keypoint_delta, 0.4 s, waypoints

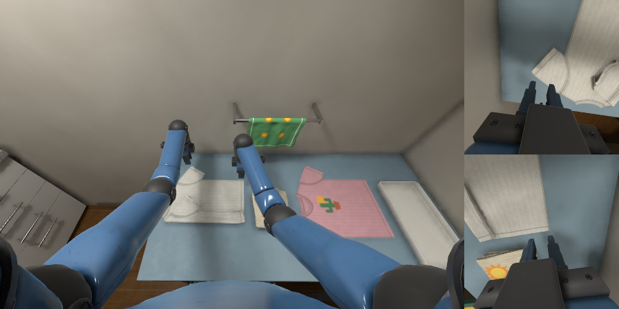R 45 757 481, 0 100 0, 1 0 100, 26. L -228 755 562, 0 100 0, -1 0 -100, 25. Base. Head 0 52. Camera 864, 0 78 62, 100 0 0

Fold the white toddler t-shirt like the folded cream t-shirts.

R501585500 L502586501 B500500500 E500501
